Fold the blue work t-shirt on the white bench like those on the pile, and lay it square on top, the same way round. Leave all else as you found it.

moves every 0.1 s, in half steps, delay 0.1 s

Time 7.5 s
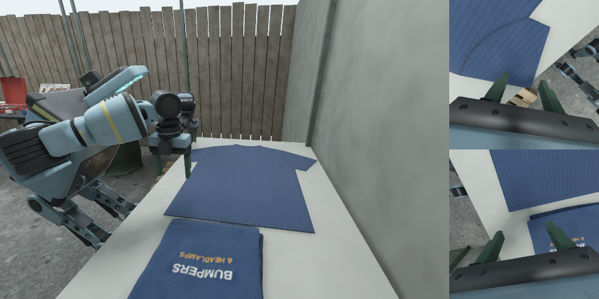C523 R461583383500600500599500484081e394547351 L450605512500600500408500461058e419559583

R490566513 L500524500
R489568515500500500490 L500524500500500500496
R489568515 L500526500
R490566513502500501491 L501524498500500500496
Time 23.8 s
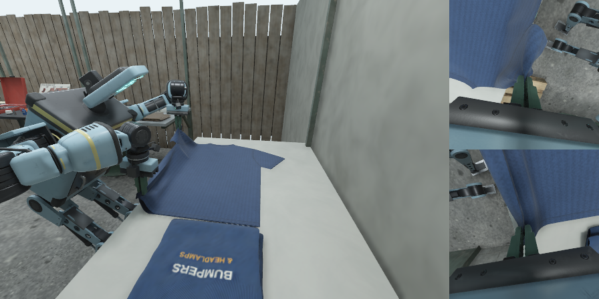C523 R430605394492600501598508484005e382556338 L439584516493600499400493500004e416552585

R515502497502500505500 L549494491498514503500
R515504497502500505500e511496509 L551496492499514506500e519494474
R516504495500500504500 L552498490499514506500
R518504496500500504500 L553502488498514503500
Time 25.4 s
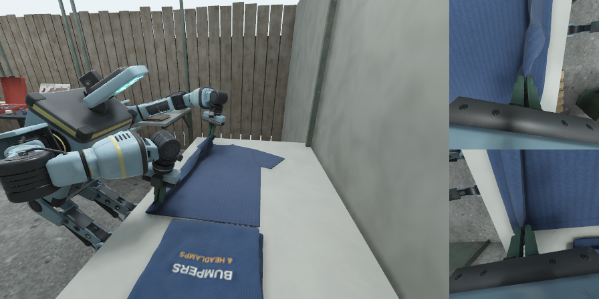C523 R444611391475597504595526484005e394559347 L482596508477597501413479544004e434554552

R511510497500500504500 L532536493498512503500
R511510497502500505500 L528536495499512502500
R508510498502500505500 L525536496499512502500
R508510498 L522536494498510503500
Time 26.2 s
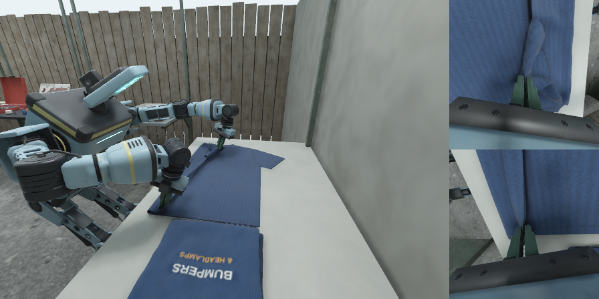C523 R448615390468595505593532485005e398562351 L493611506471596504423474558004e439563535

R503508499501500503500 L510526499499508502500
R503506499 L507524499499506502500
R503504499 L505520498499504502500
L503510499
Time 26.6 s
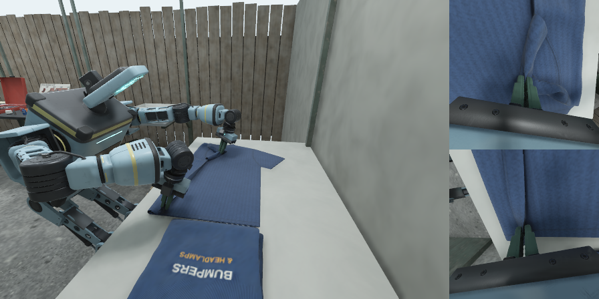C523 R449616390467594506593534485005e399563352 L495617506470595505426473562004e439567529

R500502500
hold
hold
hold
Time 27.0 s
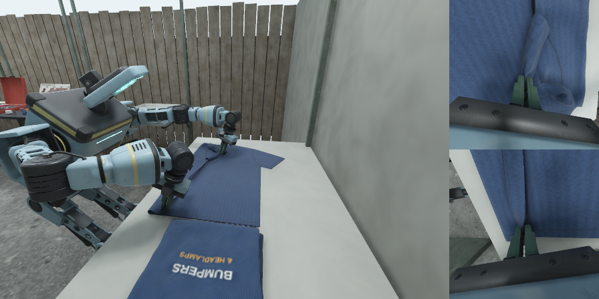C523 R449617390467594506593534485005e399563352 L495618506470595505427473563004e439567529

R503500499
R507502499 L500502500
R511502501
R512502500499500502500
R510502499 L502502501
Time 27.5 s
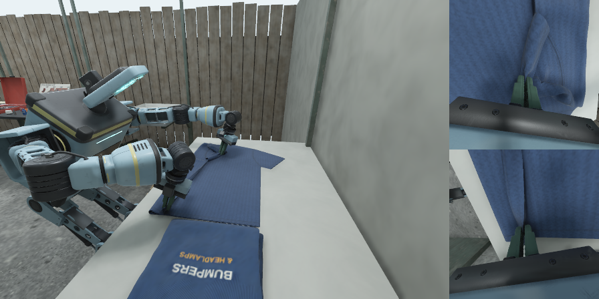C523 R450617390467594505593534485005e401563354 L495618506470595505427473563004e439567529

R509502500 L503502499500500500510
R509500500 L502502497501500498503
R510500499500500500506 L505500496500500496503
R511500497 L508498493498500495500
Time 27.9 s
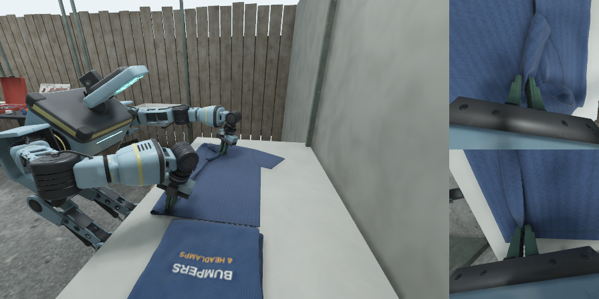C523 R452617390466594505593534485005e402563355 L495618506470595505426473562005e439567528

R514498496500500500513 L511498492498500492513
R518498496 L513498489498500492500
R522498498500500500509 L515496490499500490509
R522496498 L517498487499500490500
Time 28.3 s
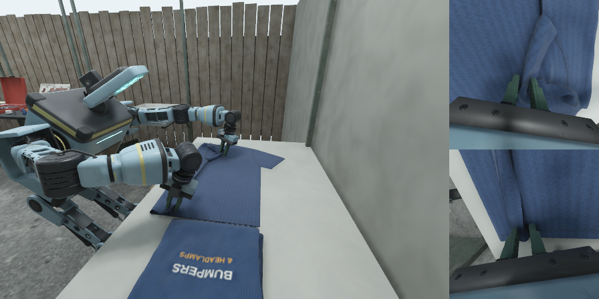C523 R456617390466594505593534485027e404563358 L498618504476597504425479563027e439566529

R523496497500500500509 L517498487499500490509
R521496496 L515498486499500490500
R521496496500500500507 L516496488499500490507
R520496497 L515498490499500490500
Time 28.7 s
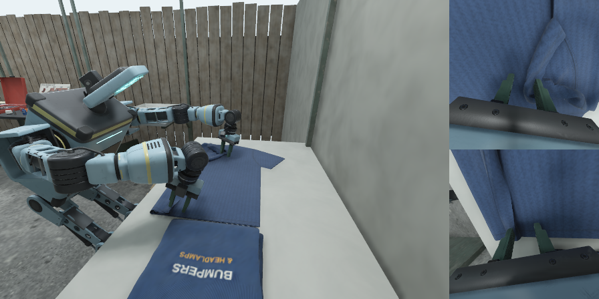C523 R460616389466594506593535485039e406564361 L501617501483598503424485563039e439566528

R518496496500500500505 L513498489498500492505
R515496497 L509498492498500495500
R513498498499500497500 L508498493498500495500
R510498499498500495500 L508498493
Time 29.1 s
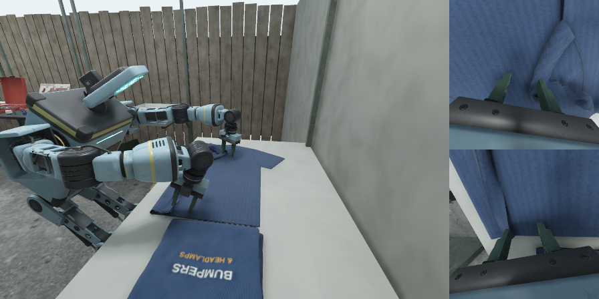C523 R464615388466594506593535485051e409564366 L504617499489599502423490563051e439565527

R511496497498500492500 L508496493499500497500
R513492498498500487500 L508492491500500496500
R514488499499500486500 L507488492500500496500
R513480501498500483500 L505478491498500495500
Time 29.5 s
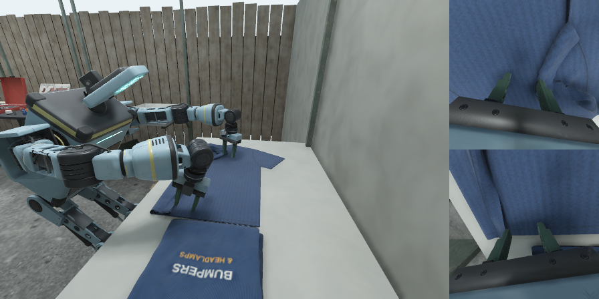C523 R467614388472596505594529484051e408563365 L506616497491600501423492563051e439565525

R513474501497500480500e486476485 L505470491498500495500e496478507
R512464502496500479500e483468481 L501462494499500493500e496468516
R508458502497498480500 L494456494498500495500
R505452503498500483500 L492450498498500495500
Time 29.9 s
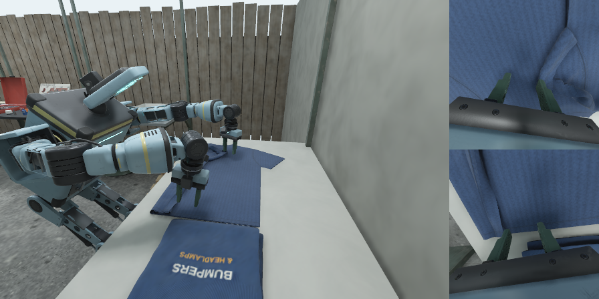C523 R470607388487599502598513484051e404556360 L506608495497600501423497563051e438559527

R503458504497500485500 L489454499500500496500
R502462505498500487500 L491454500
R500468504499500490500 L493466501499500497500
R499482502 L496480500
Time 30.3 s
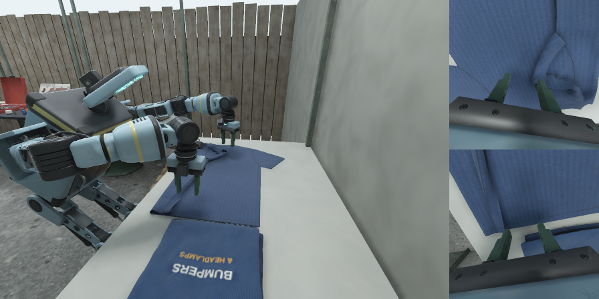C523 R470598389498600500599502484051e401552358 L504598495500600500423499563051e437554531

hold
R500502500500500500500
hold
R500500500 L497502501500500500497
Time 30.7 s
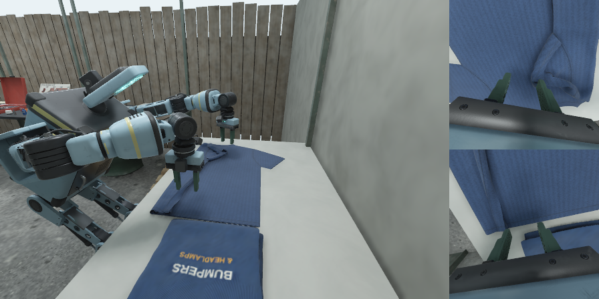C523 R470597389500600500599500484051e401551358 L504596495500600500422500563051e437553532

L489502508500498500500
L479504513499494497495
L469506519497490496500
L462508522496486495493
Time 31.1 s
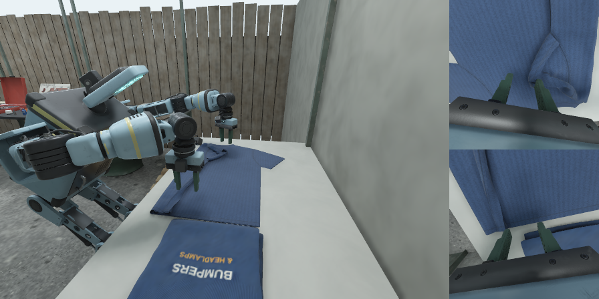C523 R470597389500600500599500484051e401551358 L501597497502600500421502561043e436553542

L458510525497484494500
L458514525497484494493e479496573
L459520523497482494500
L460522521497482494493
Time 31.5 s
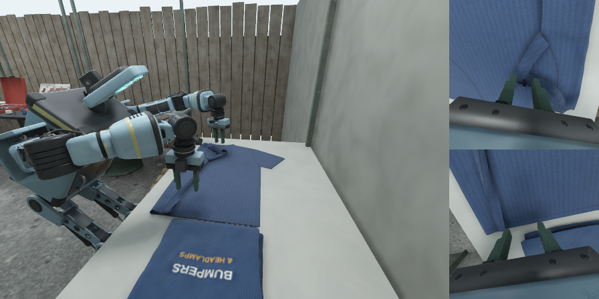C523 R470597389500600500599500484051e401551358 L492600502507600498414508551029e432553559

L463528521495480493500
L470530517495480493492
L476532514498480492500
L481532510498480492495
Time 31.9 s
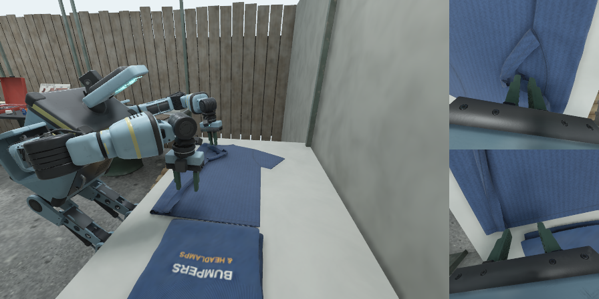C523 R470597389500600500599500484051e401551358 L485605506513599496409514538014e428555567

L486534508497482494500
L492532507497484494500
L495530504497484494500e494504510
L496528503496486495493
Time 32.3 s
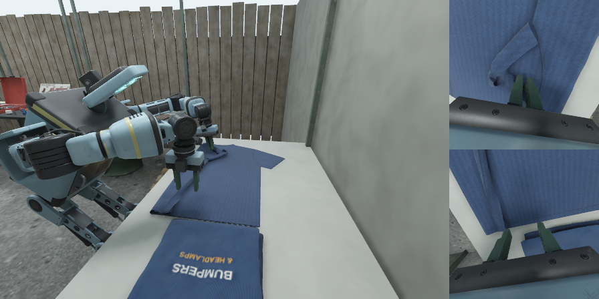C523 R470597389500600500599500484051e401551358 L482613508521598496405521524007e426558573

L498522499497490496500
L502518501499492497500
L513510501
L525504500
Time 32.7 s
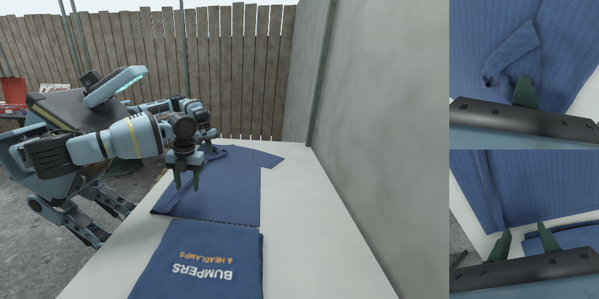C523 R470597389500600500599500484051e401551358 L482618508523597496404524516000e426560574

L529500498
L528500500
L530500501
L528500500
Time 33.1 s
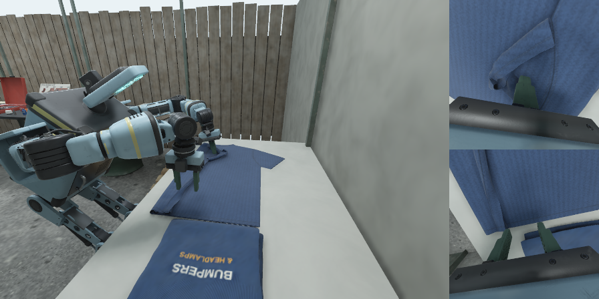C523 R470597389500600500599500484051e401551358 L488618508523597496404524516000e428560570

L528500500
L530500501
L530500501
L528498500499500497500
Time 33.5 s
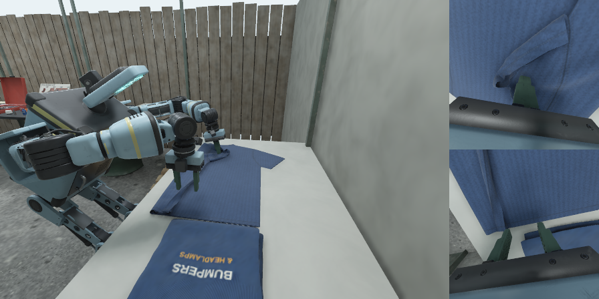C523 R470597389500600500599500484051e401551358 L494618508523597496404523516000e430561567

L528498500
L529500498e509498480
L531502499e511498476
L530500501e510500478
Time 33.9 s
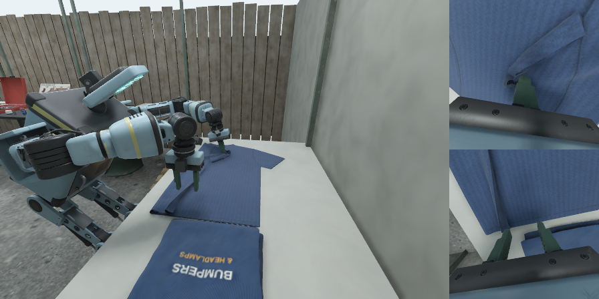C523 R470597389500600500599500484051e401552358 L501618508524597496404524516000e432561563

L527500501
L528498500
L530502501
L531500499
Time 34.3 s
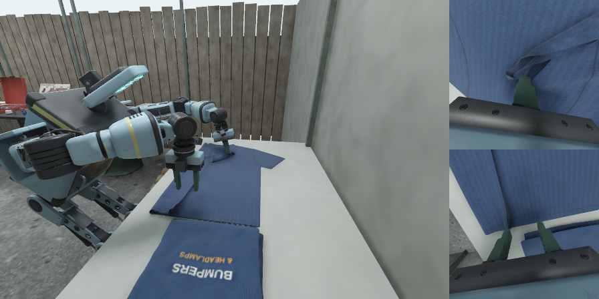C523 R470597389500600500599500484051e401551358 L507618508524597496404524516000e434562558

L529500498
L528498500
L522494501
L516488500
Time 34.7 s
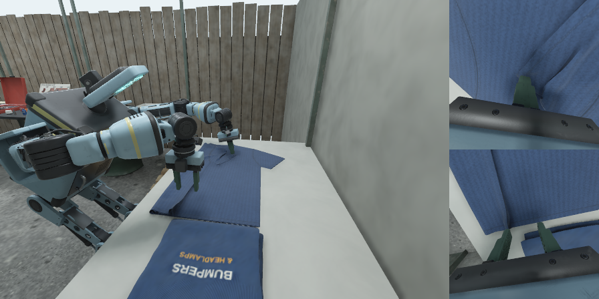C523 R470597389500600500599500484051e401551358 L513618508524597496404524516000e435563553

L512482500
L510476499
L510470499
L510466499
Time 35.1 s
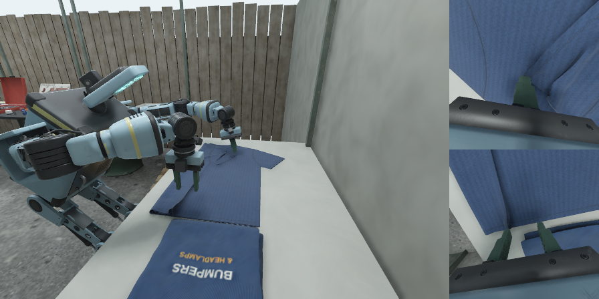C523 R470597389500600500599500484051e401551358 L516613508524597496404524516000e436561549

L507462499
L504456500
Re498500499 L502452501e498472487
L503452499
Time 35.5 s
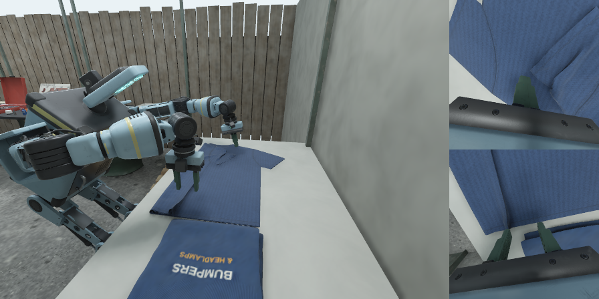C523 R470597389500600500599500484051e401551358 L517604508524597496404524516000e436557546

L501470498
L500490500
hold
hold
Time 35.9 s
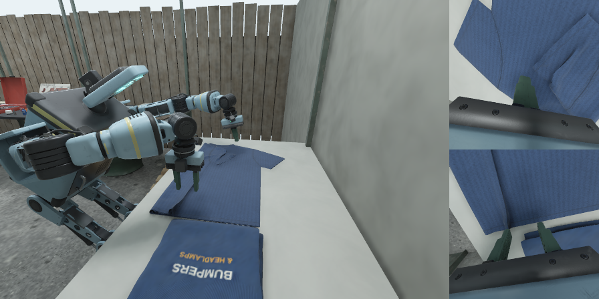C523 R470597389500600500599500484051e401551358 L517599508524597496404524516000e436555545

B501500500
B507500500
B518500500
B530500499
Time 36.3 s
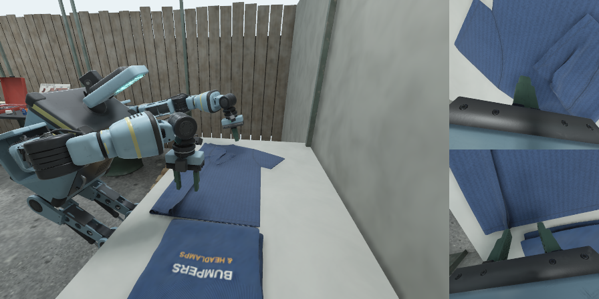C523 R471596389500600500599500484051e404551357 L519598508524597496404525516000e439555545

B542499498
B551499498
B558499499
B562500499
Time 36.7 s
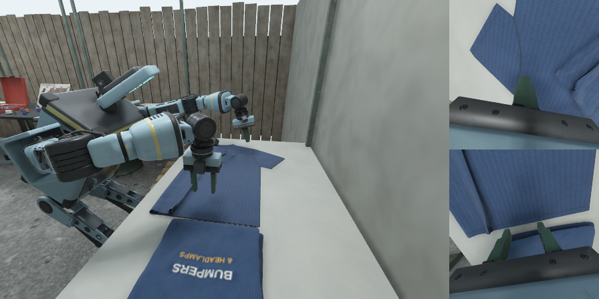C523 R487596385500600500599500483051e418551354 L535599504524597496404525516000e454555542

B563500498
B561500498
B557499498
L498498499 B550499499
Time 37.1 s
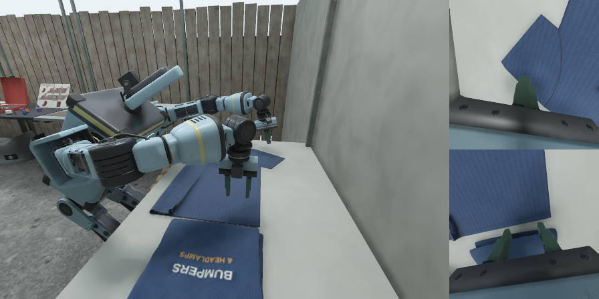C523 R518597380500600500599500483051e451551348 L566599498524597496404524517000e488555535

B541500499
B531500499
B519500499
hold
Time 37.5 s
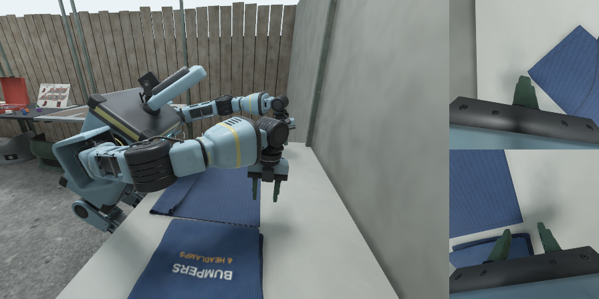C523 R533597376500600500598500482051e464551346 L582599494524597496404524517000e501555533

hold
hold
hold
hold
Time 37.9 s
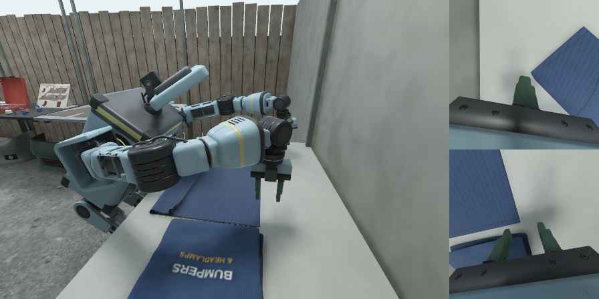C523 R534596376500600500598500482051e465551345 L583599494524597496405525517000e502555532

hold
hold
R493506501500500500495 L495504502500496504510
R487512502500498500490 L489510503501492510513
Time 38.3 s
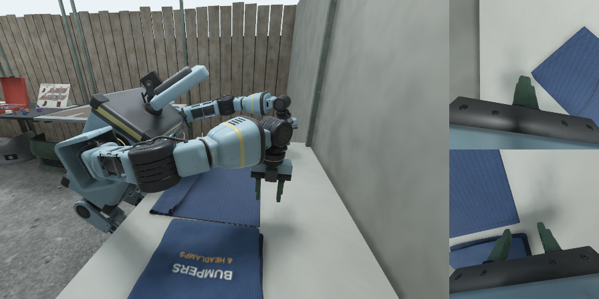C523 R534597376500600500598500482051e465551345 L583599494524597496405524517000e502555532

R482518504 L485514506501490510500
R479520504500498500500 L484516505501490510508
R477524503 L482520508500490512500
R479528504 L481522505500490512507
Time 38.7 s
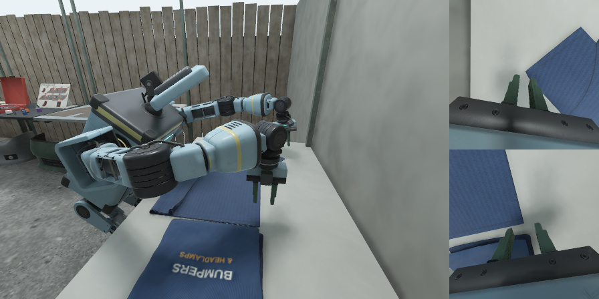C523 R530601377500600500599500484041e462553341 L580602495516599498402516510020e503557532

R479530504 L483526506500492512500
R479530504 L484528505500492512507
R482532504 L485530506501490510500
R486532501 L488530505501490510506
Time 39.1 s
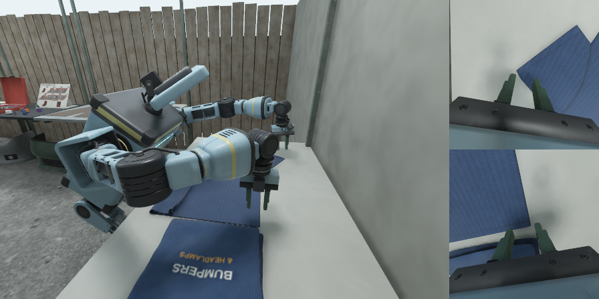C523 R526607377500600500599500484041e461556339 L577607496509600499400509504034e503559532

R490532501 L491530504500490512500
R492530502 L495528502501490510500
R493528501 L496526500502494505500
R495524502 L495526502
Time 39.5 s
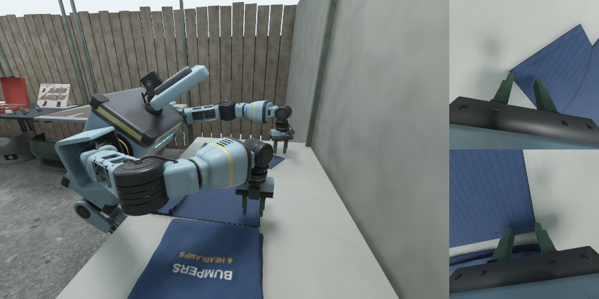C523 R523614378500600500599500484041e459559336 L574615497501600500400501495040e504563530

R497522501 L498522503
R499518502 L499518502
R500514500 L501516498
R500512500 L501514498
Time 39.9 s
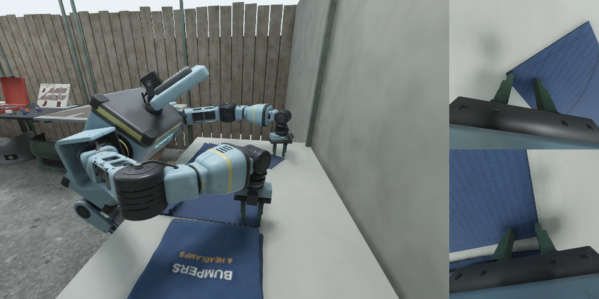C523 R523619378500600500599500484041e459561336 L574619497500600500400500495040e504565531

R500510500 L500510500
R500506500 L500506500
R500506500 L500504500
hold
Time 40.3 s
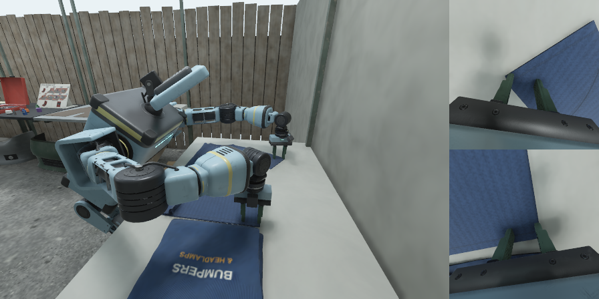C523 R523620378500600500599500484040e459562336 L574621497501600500400501495040e504566531

hold
R500506500500500500491 L500502500499500502493
hold
R500506500500500500497 L500504500
R500506500500500500503
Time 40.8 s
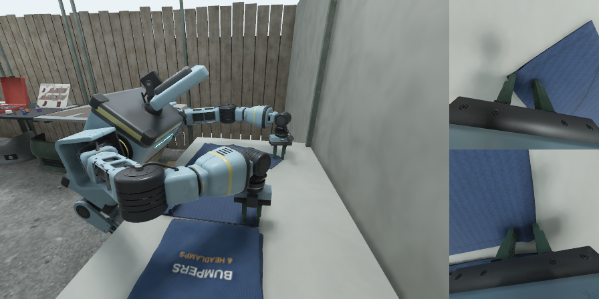C523 R523620378500600500599500484033e459562336 L574621497500600500400500495033e504566531

R500506500500500500494 L500502500500500500496
hold
hold
hold
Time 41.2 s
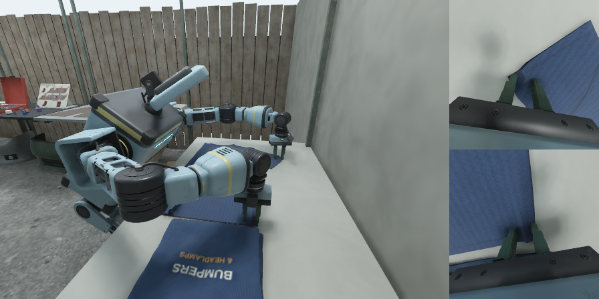C523 R523620378500600500599500484028e459562336 L574621497500600500400500495029e504566531

R500506500500500500495 L501504498500500500494
hold
hold
hold
R501506498500500500495 L502502501502500501495
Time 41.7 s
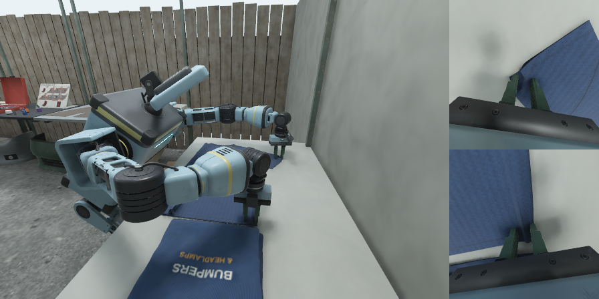C523 R523620378500600500599500484023e459562336 L574621497500600500400500495023e504566531

hold
L500504500500500500500
hold
R500506500500500500494 L500504500500500500495
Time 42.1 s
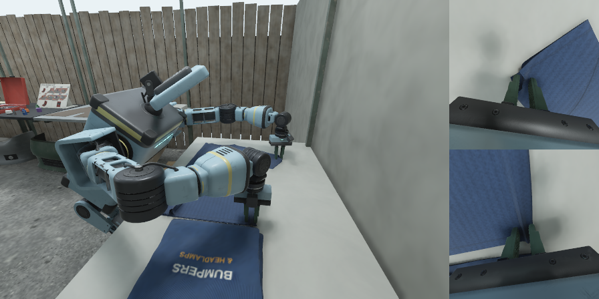C523 R523620378500600500599500484019e459562336 L574621497500600500400500495018e504566531

hold
L503502499
hold
R501506498500500500496 L501504498500500500496
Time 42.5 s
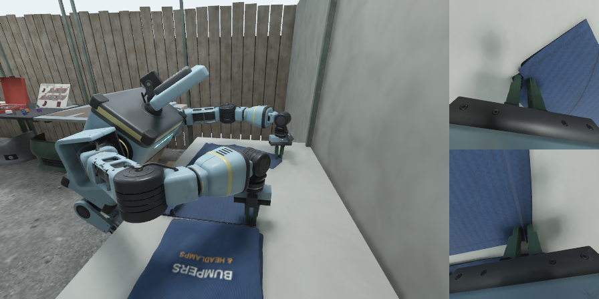C523 R523620378500600500599500484013e459562336 L574621497500600500400500495014e504566531

hold
hold
hold
R500506500500500500497 L502504501500500500497
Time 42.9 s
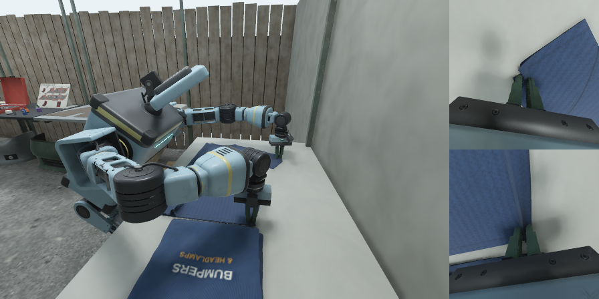C523 R523620378500600500599500484010e459562336 L574621497500600500400500495010e504566531

R500506500500500500497
L500502500500500500503
hold
L500504500500500500495
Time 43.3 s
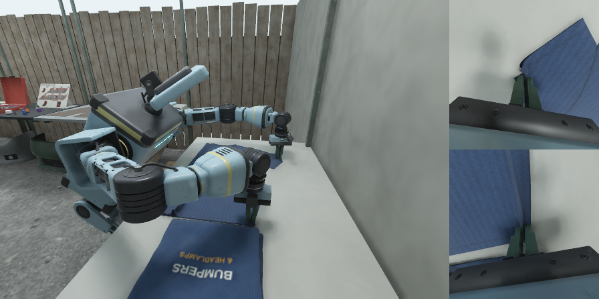C523 R523620378500600500599500484006e459562336 L574621497500600500400500495005e504566531

hold
hold
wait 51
R501504498 L500494500500502500500e500490500
R501500498 L499486502e499484502
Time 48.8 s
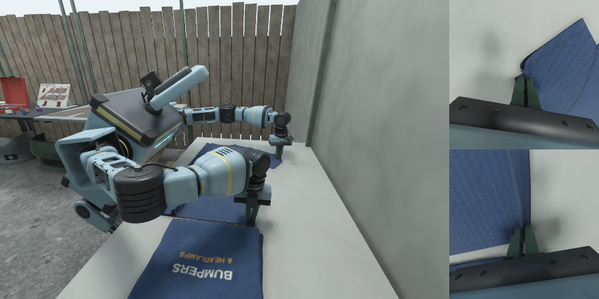C523 R523620378500600500599500484006e459562336 L574621497500600500400500495003e504565531

R500498500 L497478501500502500500
R500496500498500499490 L495472502
R500492500 L492466502500502500500
R498490499 L489462503500504500500
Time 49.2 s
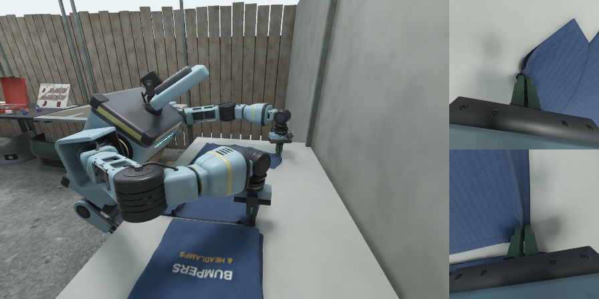C523 R523619378500600500599500484005e459561336 L573616498500600500400500497003e503562533

R497488501 L487460502499504502500
R500488500 L483460502501504503500
R500488500 L480456503502504501500
R497488501 L479456504500504500500
